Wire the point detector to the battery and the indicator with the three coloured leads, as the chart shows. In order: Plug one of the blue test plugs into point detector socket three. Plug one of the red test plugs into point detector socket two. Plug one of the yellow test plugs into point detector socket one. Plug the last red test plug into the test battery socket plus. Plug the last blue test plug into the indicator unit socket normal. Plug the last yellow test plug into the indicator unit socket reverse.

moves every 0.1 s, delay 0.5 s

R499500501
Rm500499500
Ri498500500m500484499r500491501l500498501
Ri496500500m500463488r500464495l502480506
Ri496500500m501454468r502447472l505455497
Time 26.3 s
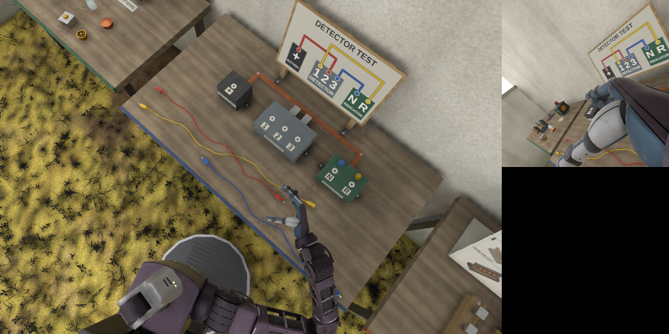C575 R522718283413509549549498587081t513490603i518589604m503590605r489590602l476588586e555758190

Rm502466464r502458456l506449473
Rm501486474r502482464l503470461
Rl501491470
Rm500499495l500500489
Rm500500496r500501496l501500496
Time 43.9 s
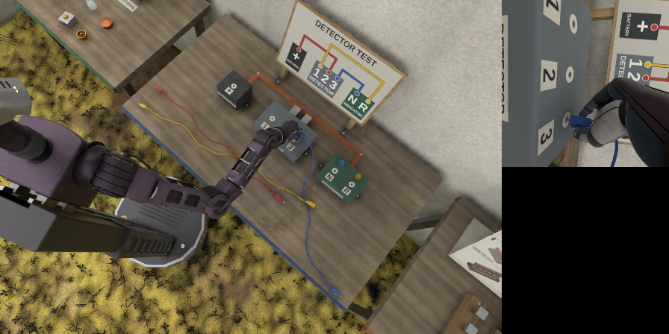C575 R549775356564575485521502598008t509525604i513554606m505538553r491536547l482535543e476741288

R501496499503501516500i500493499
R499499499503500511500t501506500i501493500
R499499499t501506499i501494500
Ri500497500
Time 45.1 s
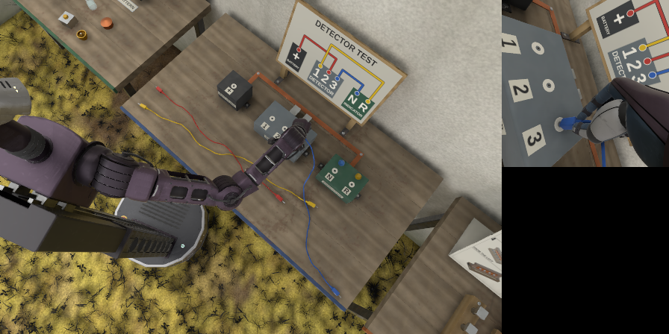C575 R549771356526596493521501598000t513531604i514546605m505537561r491534554l482532549e484731293

Rt500506498i501494498r500501498l500501499
Rt500507498
R498501499t500509497i501492497m500500499l500501499
R498504499t501510497i502491497m500501498r500501498
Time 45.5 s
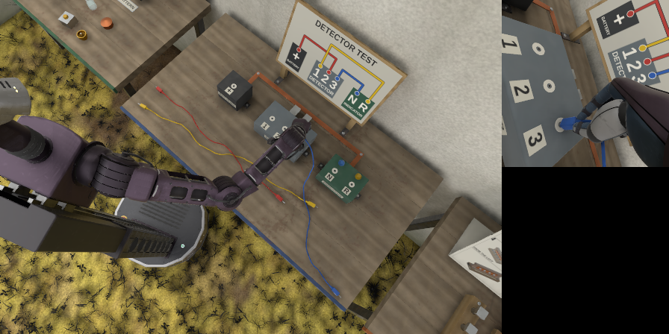C575 R549771356527596493521501598000t513531604i513547605m505537557r492534552l482533546e484731293

R498507500t501511496i502490496l500501498
R498509499t501512496i502489496m500500498
R499511499t501512496i501488496m500500498r500501499
R499513498r500501499
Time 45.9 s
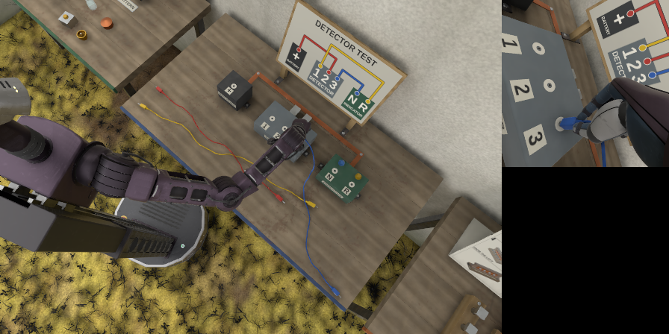C575 R549771356527596493521501598000t513531604i514547605m505537556r492534550l482534545e484731293

R498514498i502488495
R498515498t502513496
R498513498
hold
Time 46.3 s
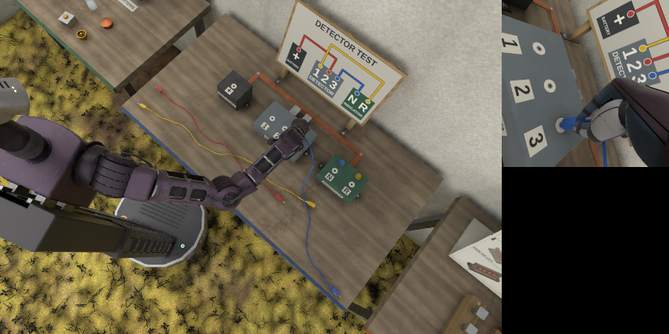C575 R549772356527596494521500598000t512532604i514546605m505537554r492535548l482535543e483732293

hold
R499505499
R499499499
R499498500
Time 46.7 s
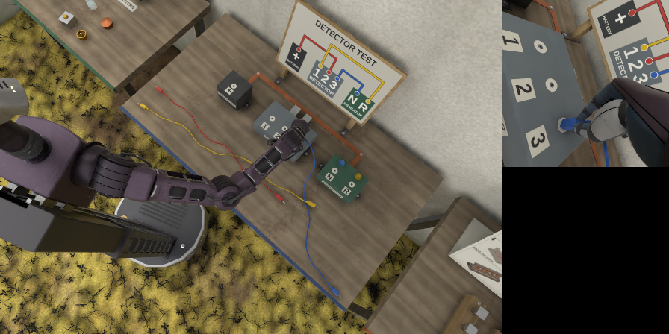C575 R549773356528596495521499598000t512531605i514546605m505538553r492536547l482535543e483732294

Ri502488496
R498499499t501507497i501494498m500500502r500499501l500500501
R498500499t501497499i500504499m500500504r500499504l501498504
Rt500490500i499511500m500498507r500498507l500499504
Rt500489500i499512500m500499507l500499503
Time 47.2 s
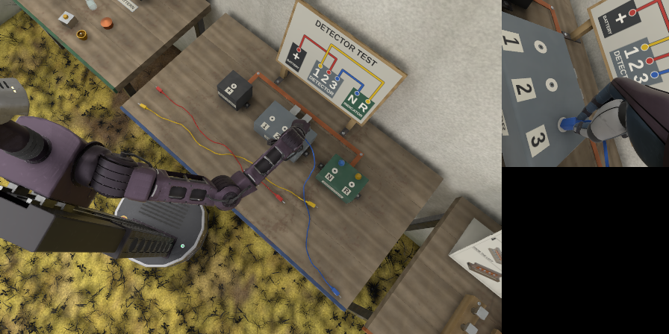C575 R549773356527596493521501598000t512531605i514546605m505538553r492536547l482535543e483732294

Ri499510500r500499504
Ri500504500l500500501
Ri500501500m500500501l500500501
R495495501l501499502
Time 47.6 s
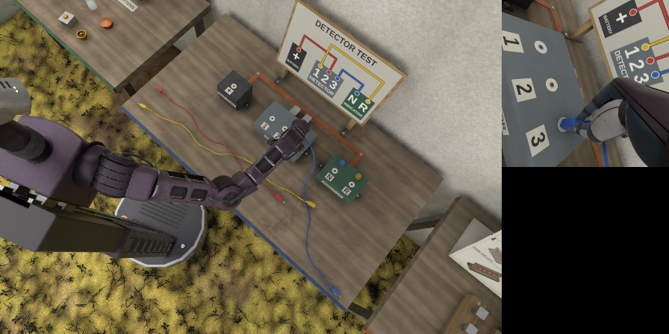C575 R549773356527596493521501598001t512529604i514548605m505537556r492535550l482534546e483732293

R487486503i500499500
R476478506l500500501
R462475511503501500500l500500501e492510488
R453479515507502501500
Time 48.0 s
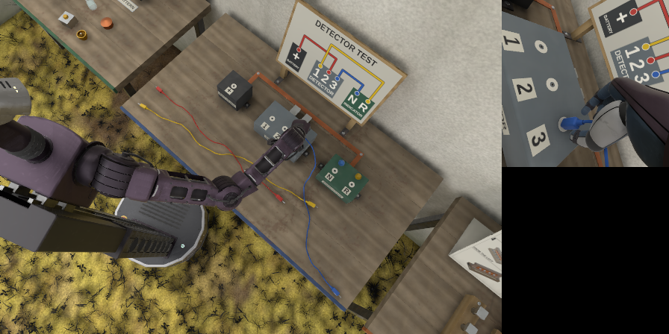C575 R549773356527596493521501598015t512520604i513559605m505536562r492533555l482534548e483732293

R448486517513504502500
R447493517517504503500
R446498518520504504500
R445502518520504504500
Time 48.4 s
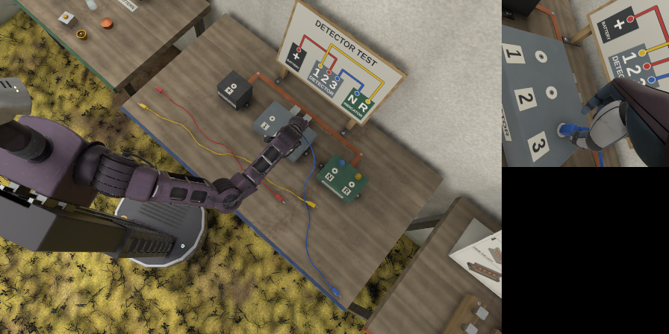C575 R543767358527596493521501598015t512519604i513559605m505536562r492533556l482533549e482734289

R444505519519503505500
R445507520517502506500e454531504
R445510521516502508500
R445511521514502509500
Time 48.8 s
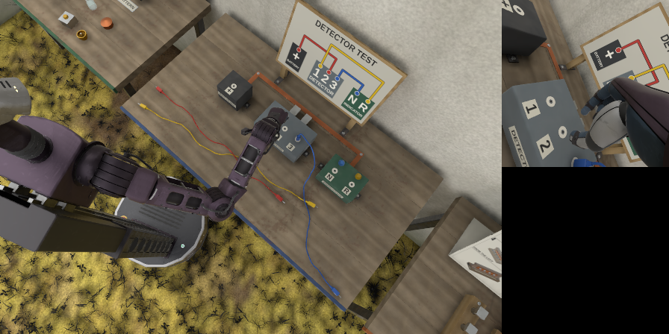C575 R523762366525596510526483595015t512519604i513559605m505536562r492533556l482533550e471744285

R446512521512501509500
R447513520510501510500
R446514521508501512500e465510506
R447514521506501514500e478505502
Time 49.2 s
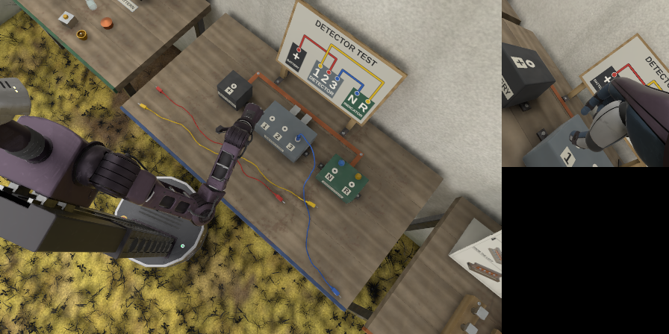C575 R501764375519592534532462587015t512519604i513559605m505536562r492533556l482533550e453757286

R447515521504500515500e487503501
R447516521502500516500e490502505
R448516522500501517500e491502509
R449516522498502518500e493502512
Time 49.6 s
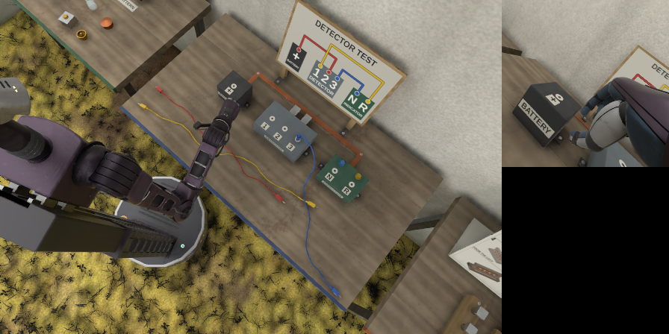C575 R479769384508587548540453579015t512519604i513559605m505536562r492533556l482533550e435764289

R449518522496503519500e494501515
R450518520495503520500e495501517
R452517520495503520500e497500519
R454517519494504519500e499500520
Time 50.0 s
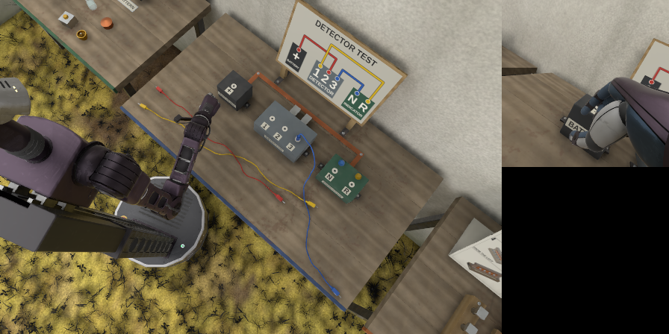C575 R458775393490585552550459576015t512519604i513559605m505536562r492533556l482533550e430765291

R455517519493504518500e500498522
R458516518494504515500e500498521
R463514515e501498518
R472510510e502498512
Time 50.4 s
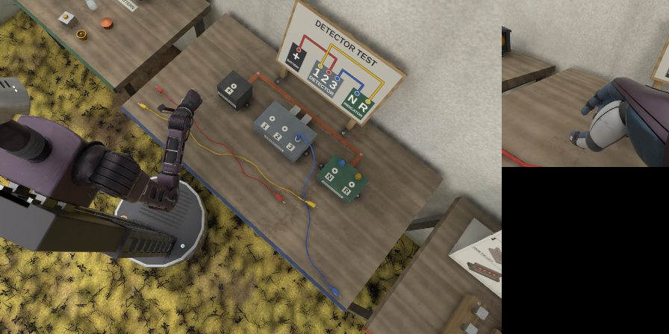C575 R437782402469582549562478575015t512519604i513559605m505536562r492533556l482533550e427765298

R485505505500500500500e502499506
R494501501
hold
R499499499
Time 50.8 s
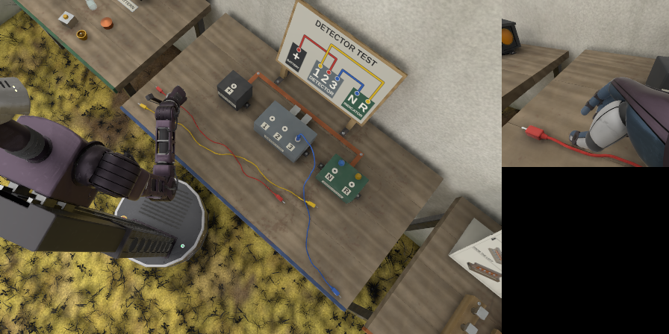C575 R420789410454577545569499572015t512519604i513559605m505536562r492533556l482533550e426765307

hold
hold
hold
R500500500
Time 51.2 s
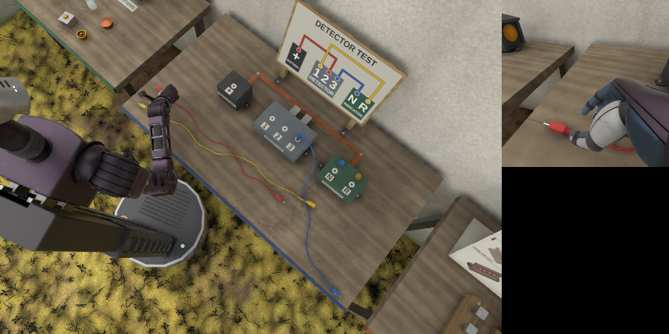C575 R414791412454577545569500572015t512519604i513559605m505536562r492533556l482533550e426765308

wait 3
R493504504e502499506
R487509510e503497512
R483514514e502496516
R483516513t501504500i500496500e500496516
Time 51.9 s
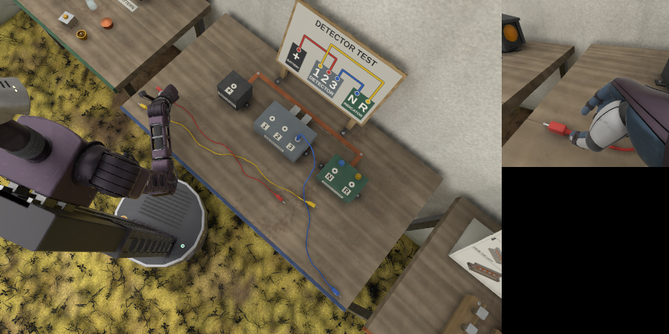C575 R415791412454577545569500572015t512519604i513559605m505536562r492533556l482533550e427765308

R486515510e497498513
R490512507t501504500i500496500
R495507503t500504500i500496500
Ri500496500
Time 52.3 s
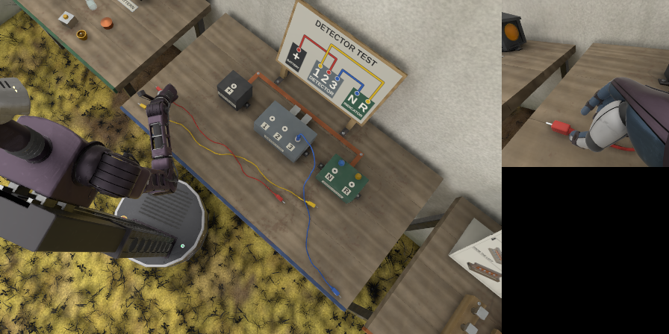C575 R412793415454577545569500572015t512519604i513559605m505536562r492533556l482533550e427764312

Rt499503500i500496500
Rt499503500i500496500
R499500500t500504500i500496500
Rt500502499i500498499
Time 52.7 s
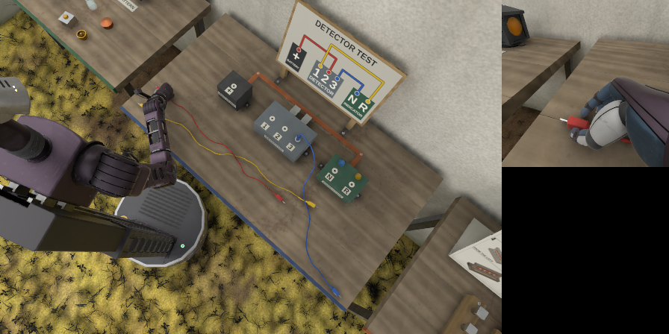C575 R407799419454577545569500572009t513524604i513555605m505536562r492533556l482533550e425763316

Rt501506498i501494498m500500499r500501499l500500499
R501494498t501510497i502490496m500500497r500500497l500500498
R506483497t501509497l501500498
R514475493501499495500i501491497m500500497r500500498l501500498
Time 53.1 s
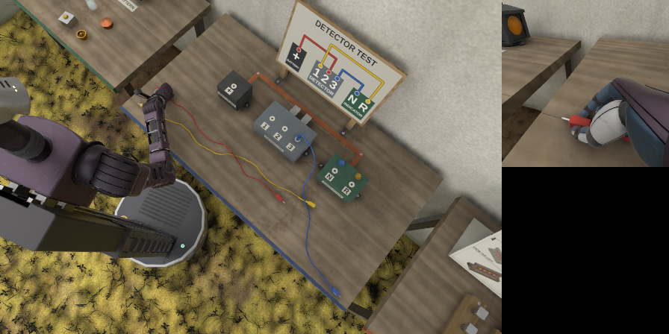C575 R407799419454577545569500572004t512527605i513551606m505536562r492533556l482533550e425763316

R523471489503498488500t501508498i501492498m500500497r500500498l501500498e530497492
R530472486504498483500i501493498r500500498l500500498e536496489
R535475484504499480500m500500497r500500498l500500498
R537479483504500480500r500500498l500500498
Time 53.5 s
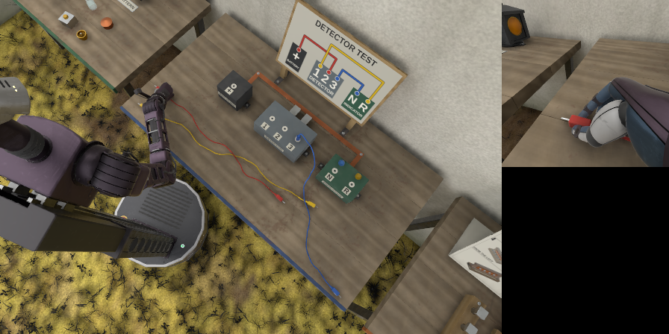C575 R408797419454577545569500572003t513527604i514549605m506536560r492533553l482533548e427763315

R539482482503501479500m500500498r500500498
R541485481502501480500m500501498l500501498
R544486480502502480500r499501499
R545487480501503480500
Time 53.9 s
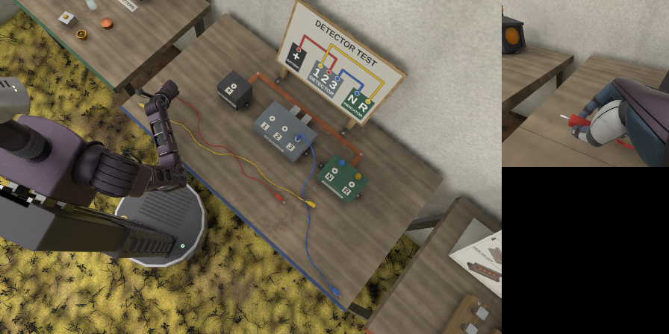C575 R420786413469583547566483573003t513527604i513549605m506536556r492533551l483533546e438762311

R547488479499504479500
R548489478497504480500r500501499l500501500
R550490477496505481500
R549490478494505482500e527484484
